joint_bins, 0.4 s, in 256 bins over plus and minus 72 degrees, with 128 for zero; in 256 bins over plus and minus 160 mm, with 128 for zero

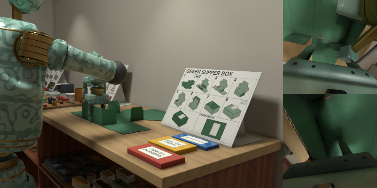R joints 84 7 -92 86 109 -103 25, 447 28 16, -6 1 -100, 100 -4 -6, 54. L joints 97 33 -94 98 120 -102 5, 502 138 92, -2 0 -100, -100 4 2, 90. Torso joints 269. Base. Camera -248 -1223 327, 61 78 -13, 79 -62 0

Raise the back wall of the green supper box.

128 128 128 128 128 128 128 127 132 116 131 98 137 122 120 208 128 128 128 128
